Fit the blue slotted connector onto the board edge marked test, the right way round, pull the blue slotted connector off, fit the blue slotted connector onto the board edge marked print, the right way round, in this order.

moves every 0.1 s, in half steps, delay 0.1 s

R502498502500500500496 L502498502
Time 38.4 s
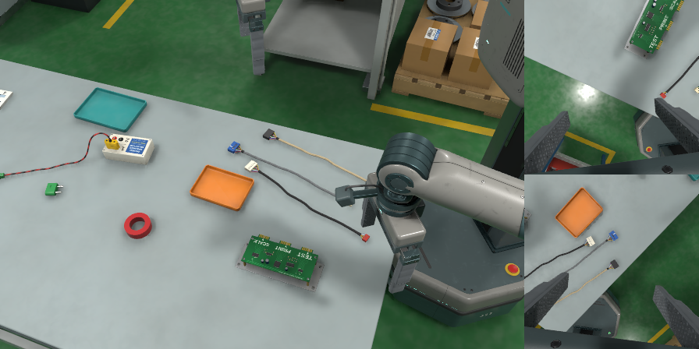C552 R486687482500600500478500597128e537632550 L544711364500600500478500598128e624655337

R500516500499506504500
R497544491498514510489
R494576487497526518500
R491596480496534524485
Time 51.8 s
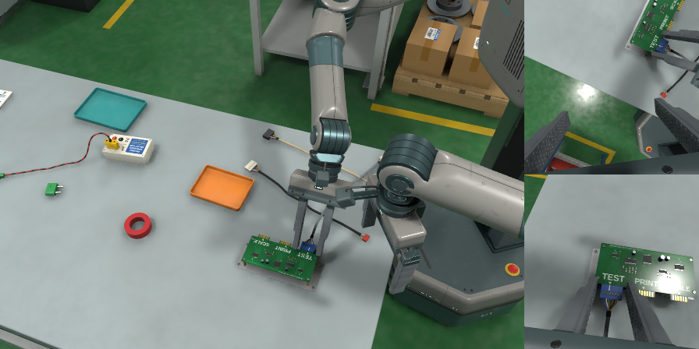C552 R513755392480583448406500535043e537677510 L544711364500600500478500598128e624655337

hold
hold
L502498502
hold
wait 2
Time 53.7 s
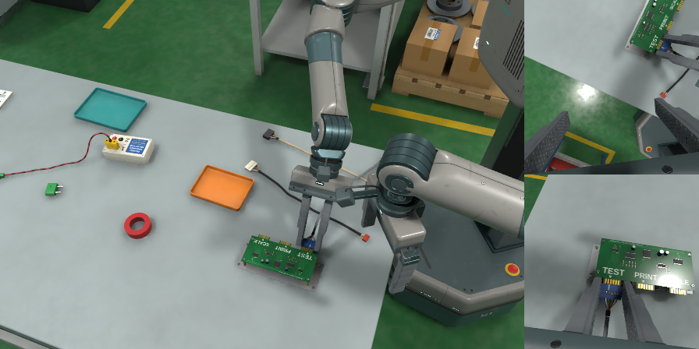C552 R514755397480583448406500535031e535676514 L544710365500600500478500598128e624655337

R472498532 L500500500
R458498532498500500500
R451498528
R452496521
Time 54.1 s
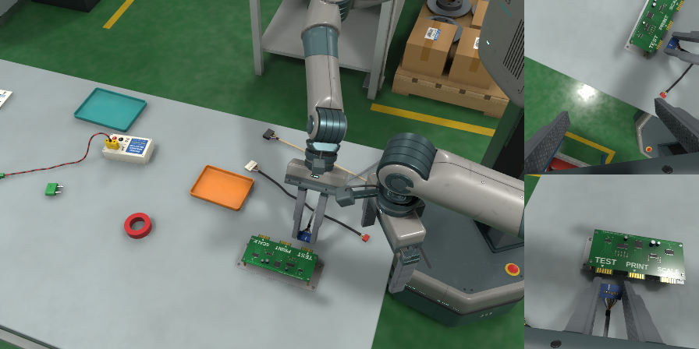C552 R510755401481583447406500535031e534676519 L544711364500600500478500598128e624655337

R459496514498502502500
R471496505
R484498501
hold
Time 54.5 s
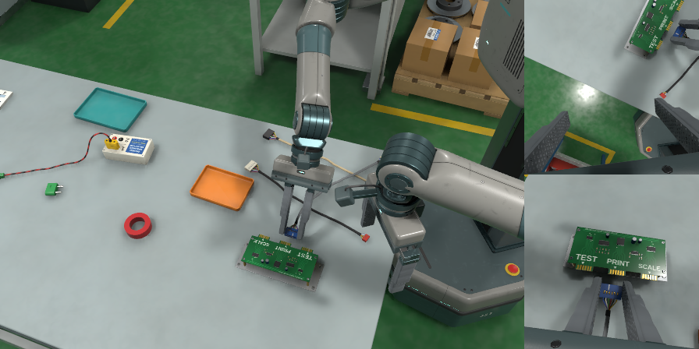C552 R504755403480582447407500536031e534677520 L544711364500600500478500598128e624655337

hold
hold
hold
R500496498
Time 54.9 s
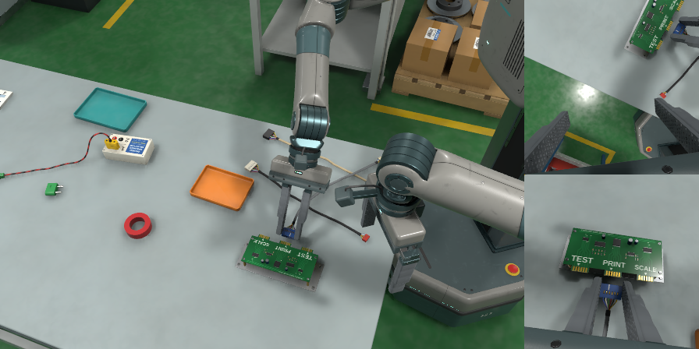C552 R503755402480582447407500536031e534677519 L544711364500600500478500598128e624655337

R497496491
R498496489
R496498489
R497498491
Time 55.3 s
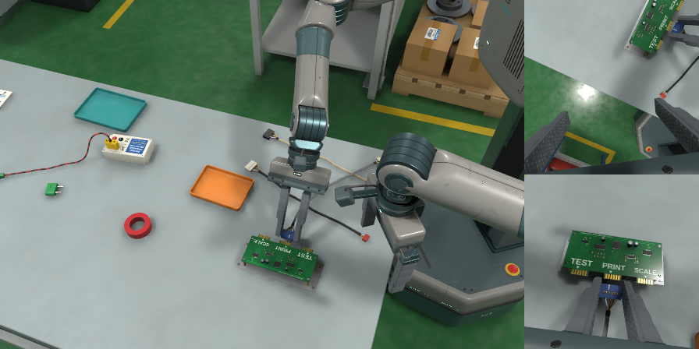C552 R502755401480582447407500536031e534678518 L544711364500600500478500598128e624655337

R499496494
R499496494
R499496494
R499498494
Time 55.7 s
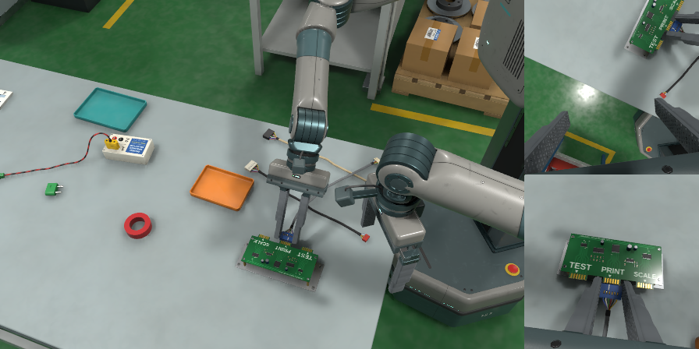C552 R502755399480582447407500536031e535678516 L544711364500600500478500598128e624655337

R499498494
R497496491
R496496487
hold
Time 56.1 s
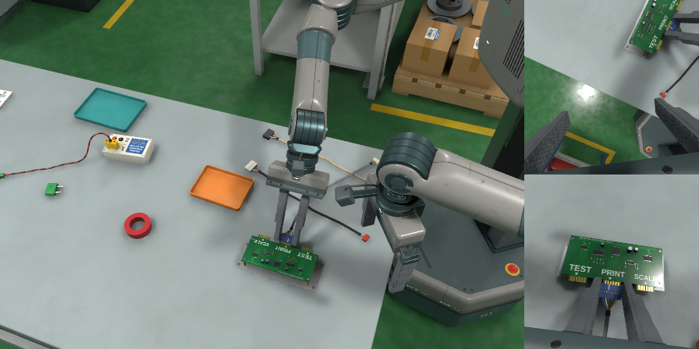C552 R501755399480583447407500536031e535679515 L544711364500600500478500598128e624655337

hold
hold
hold
R496496489
R494496487
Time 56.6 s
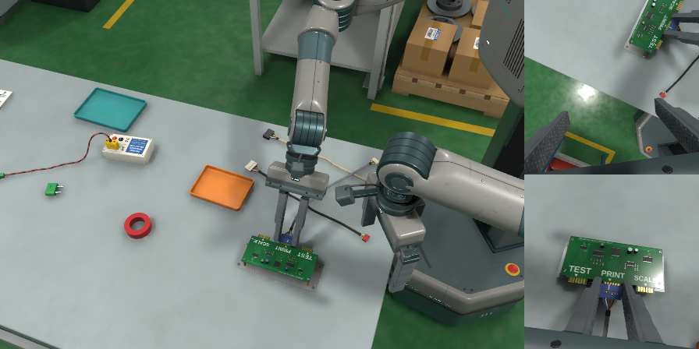C552 R501755398480583448407500536031e536679513 L544711364500600500478500598128e624656337

R494496485
R493498483
hold
R494496485496500501500 L502498502
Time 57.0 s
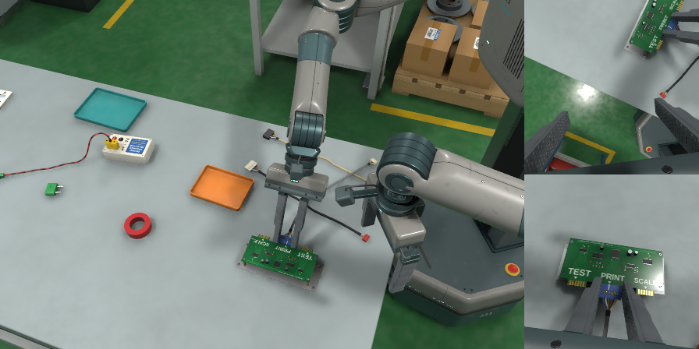C552 R501755397481583448407500536031e536679512 L544711364500600500478500598128e624656337

hold
hold
hold
hold
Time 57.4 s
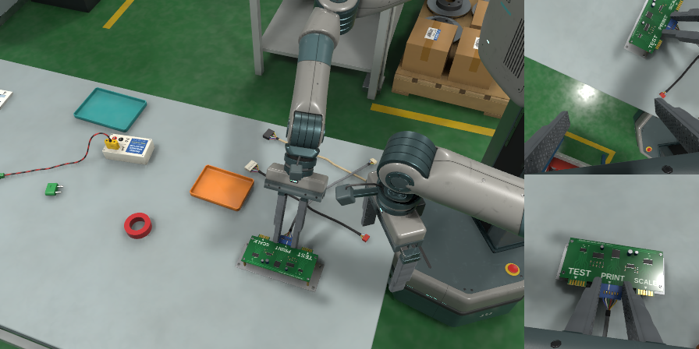C552 R501755397481584449406500535031e537680511 L544710365500600500478500598128e624656337

R495496491
R499496496
R500496500
R501496504
hold
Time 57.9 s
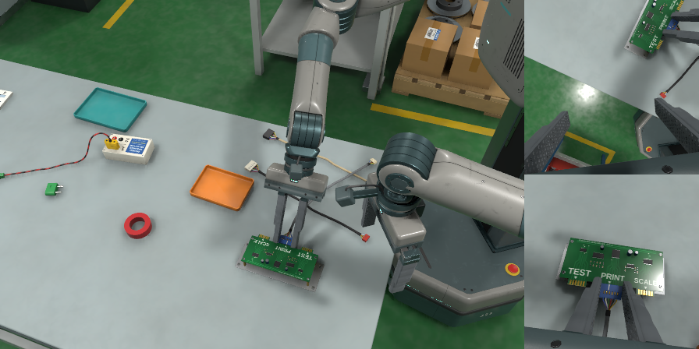C552 R501755397481583448406500535031e536679513 L544711364500600500478500597128e624656337

hold
hold
L501496504
hold
hold
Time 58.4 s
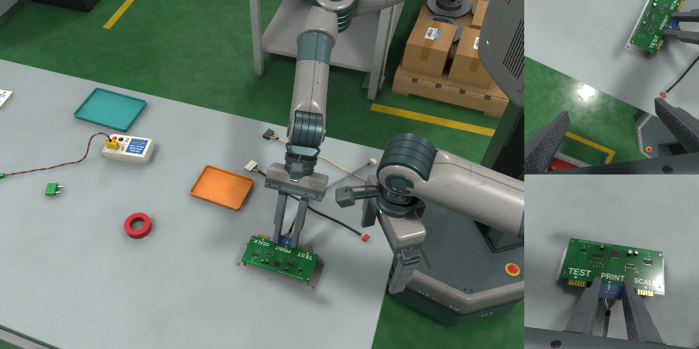C552 R501755397480582447406500535031e535679514 L544711364500600500478500598128e624655337

hold
R502498502
R502498502500500500514
hold
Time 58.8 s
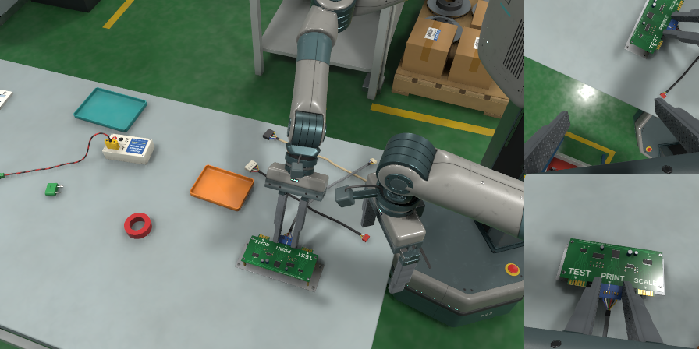C552 R501755397480582447406500535045e536679514 L544711364500600500478500598128e624655337

R502498500
hold
R504494501
R505478505 L504498503
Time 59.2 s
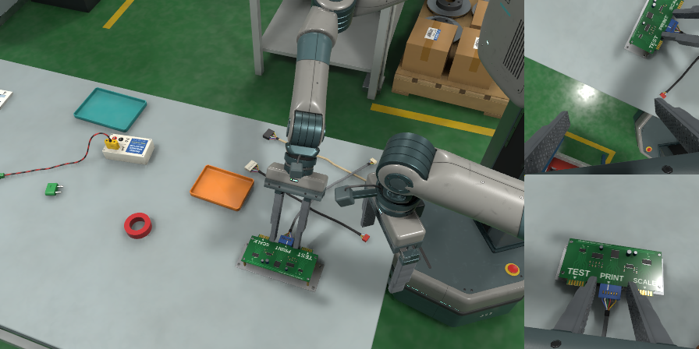C552 R501755397480582447406500535045e536679514 L544711364500600500478500598128e624655337

R506458511
R507430519
R508410526
R511396532
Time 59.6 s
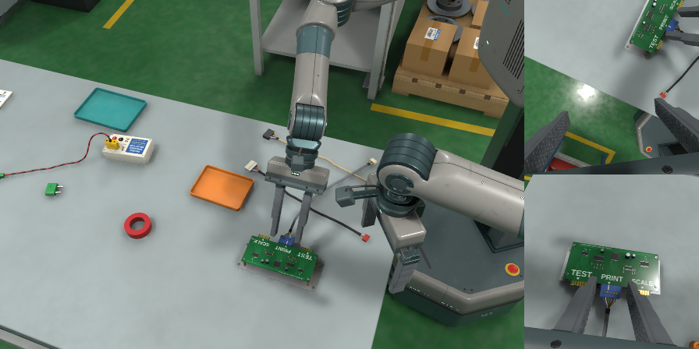C552 R502745400480582447406500535045e534674517 L544711364500600500478500598128e624655337

R514394537500500500525
R516400539
R514406537
R513418533e497446528
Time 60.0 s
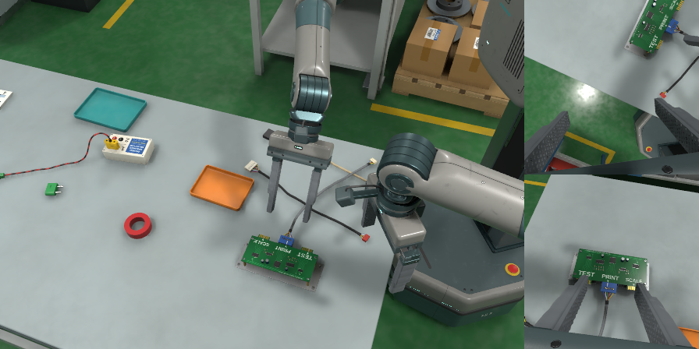C552 R503731404480582447407500536070e533664524 L544711364500600500478500598128e624656337

R512430528
R509452522
hold
hold
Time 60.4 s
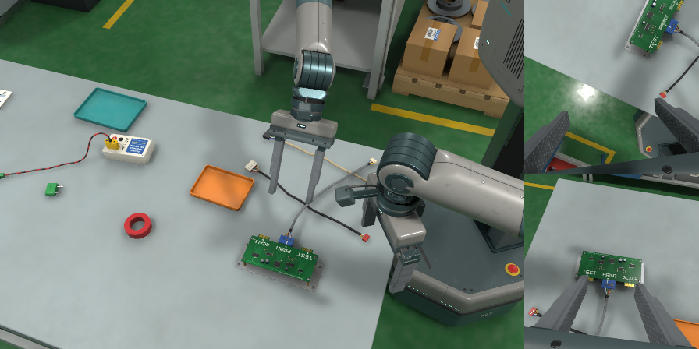C552 R505723408480582447407500536070e533657527 L544711364500600500478500598128e624655337

hold
hold
hold
hold
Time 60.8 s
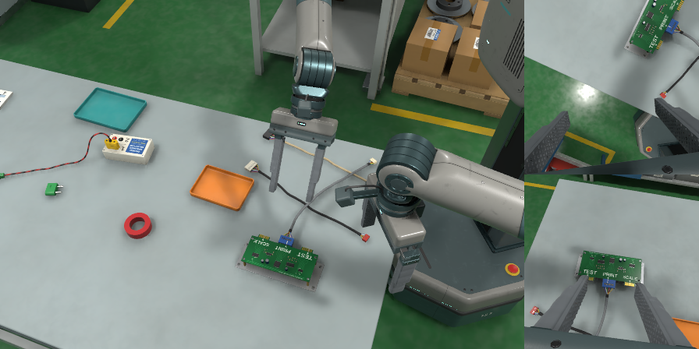C552 R505722408480582447406500535070e533657527 L544711364500600500478500598128e624655337

hold
hold
hold
hold
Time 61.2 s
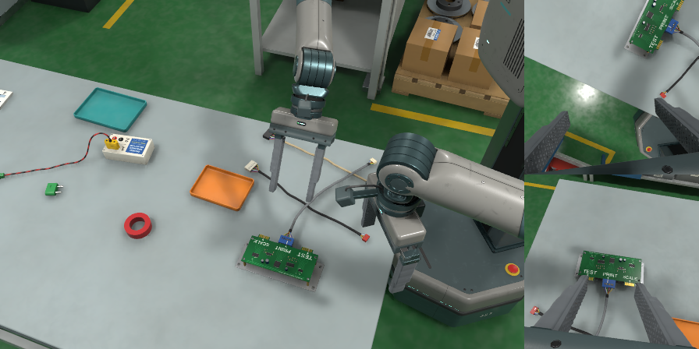C552 R505722408480582447406500535070e533657527 L544711364500600500478500598128e624655337

done
